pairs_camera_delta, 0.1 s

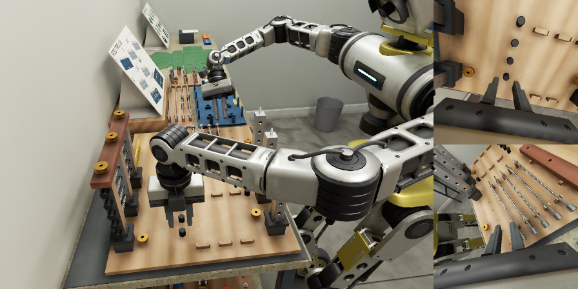R 15 -100 982, 10 98 -17, -93 15 33, 18. L -82 170 633, 1 82 57, 99 -8 10, 30. Base. Camera 1419, -1 -82 -57

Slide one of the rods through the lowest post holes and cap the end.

R: position x=-5 y=-2 z=+13 rotation rx=-0.9 ry=-9.3 rz=+2.0
